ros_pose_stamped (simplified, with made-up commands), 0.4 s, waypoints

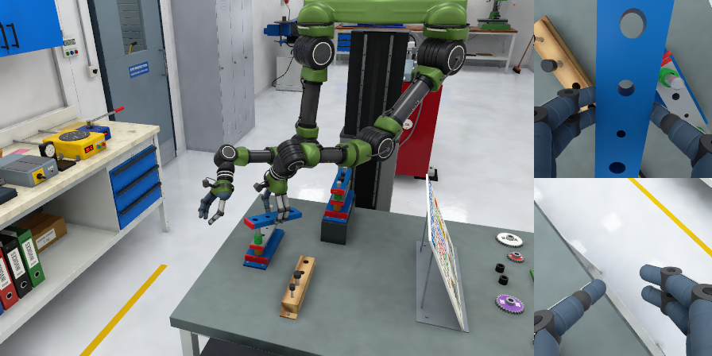R 490 -506 991, 47 -34 -82, -57 -82 1, 33, tips 0 -25 145, 12 24 147, -12 25 147. L 535 -240 1072, 13 -2 -99, -61 -79 -6, 43, tips 0 31 144, 12 -29 146, -12 -29 146. Base. Camera 1632 105 1760, -85 -29 -43, -31 95 -1
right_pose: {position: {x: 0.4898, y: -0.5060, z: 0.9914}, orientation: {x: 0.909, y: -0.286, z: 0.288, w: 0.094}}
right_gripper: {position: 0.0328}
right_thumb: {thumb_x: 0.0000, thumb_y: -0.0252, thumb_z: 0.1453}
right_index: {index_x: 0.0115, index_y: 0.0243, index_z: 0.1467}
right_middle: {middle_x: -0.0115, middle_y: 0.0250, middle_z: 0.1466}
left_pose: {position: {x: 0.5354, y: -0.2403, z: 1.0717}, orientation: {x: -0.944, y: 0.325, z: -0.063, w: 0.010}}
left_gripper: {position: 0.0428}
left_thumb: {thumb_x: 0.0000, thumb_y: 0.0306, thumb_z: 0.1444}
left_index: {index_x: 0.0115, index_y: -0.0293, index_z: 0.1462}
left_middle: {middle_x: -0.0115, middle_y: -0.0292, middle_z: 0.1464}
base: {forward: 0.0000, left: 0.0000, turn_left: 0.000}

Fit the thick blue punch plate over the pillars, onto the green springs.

right_pose: {position: {x: 0.4893, y: -0.5060, z: 0.9916}, orientation: {x: 0.909, y: -0.286, z: 0.289, w: 0.095}}
right_gripper: {position: 0.0329}
right_thumb: {thumb_x: 0.0000, thumb_y: -0.0253, thumb_z: 0.1453}
right_index: {index_x: 0.0115, index_y: 0.0245, index_z: 0.1466}
right_middle: {middle_x: -0.0115, middle_y: 0.0244, middle_z: 0.1466}
left_pose: {position: {x: 0.4564, y: -0.2920, z: 1.0555}, orientation: {x: -0.998, y: 0.065, z: -0.013, w: 0.008}}
left_gripper: {position: 0.0277}
left_thumb: {thumb_x: 0.0000, thumb_y: -0.0135, thumb_z: 0.1232}
left_index: {index_x: 0.0115, index_y: 0.0084, index_z: 0.1298}
left_middle: {middle_x: -0.0115, middle_y: 0.0085, middle_z: 0.1303}
base: {forward: 0.0001, left: 0.0000, turn_left: 0.000}
